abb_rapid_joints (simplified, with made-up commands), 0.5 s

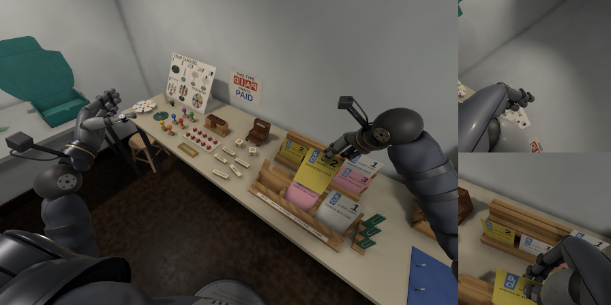R joints 50 37 -37 109 45 -100 77, 561 -177 270, -6 39 -92, 88 -42 -23, 0, tips 15 39 124, 24 51 126, 6 52 125, -10 42 59, -21 41 54. L joints -10 13 47 139 58 -41 68, 431 405 438, 83 -53 16, -51 -85 -13, 96, tips 15 12 123, 21 -106 124, 4 -106 125, -13 -107 122, -28 -104 102. Torso joints 773. Camera 127 22 683, 65 19 -74, 28 -96 0
T_ROB_R: MoveAbsJ [50.0,37.0,-36.7,109.2,45.4,-99.6,76.9], v10, fine, tool0;
T_ROB_R: g_MoveTo 0.0;
T_ROB_R: Set_thumb [15.0,38.9,124.2];
T_ROB_R: Set_index [23.8,51.0,125.6];
T_ROB_R: Set_middle [6.1,52.0,125.0];
T_ROB_R: Set_ring [-10.2,41.7,58.8];
T_ROB_R: Set_little [-21.4,40.8,53.6];
T_ROB_L: MoveAbsJ [-10.3,12.9,46.9,139.2,58.2,-40.7,68.1], v10, fine, tool0;
T_ROB_L: g_MoveTo 96.0;
T_ROB_L: Set_thumb [15.0,12.0,123.1];
T_ROB_L: Set_index [21.1,-105.6,124.2];
T_ROB_L: Set_middle [4.0,-106.2,125.3];
T_ROB_L: Set_ring [-12.6,-106.9,121.5];
T_ROB_L: Set_little [-28.1,-104.4,102.2];
Set_torso [772.8];

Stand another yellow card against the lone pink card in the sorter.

T_ROB_R: MoveAbsJ [36.3,39.1,-41.7,117.5,30.6,-90.4,83.5], v200, fine, tool0;
T_ROB_R: Set_thumb [15.3,44.5,122.2];
T_ROB_R: Set_index [22.8,47.9,124.6];
T_ROB_R: Set_middle [6.5,49.4,124.3];
T_ROB_R: Set_ring [-9.9,41.5,59.3];
T_ROB_R: Set_little [-20.9,40.8,53.6];
T_ROB_L: MoveAbsJ [-10.2,12.9,46.8,139.1,58.1,-40.7,68.1], v10, fine, tool0;
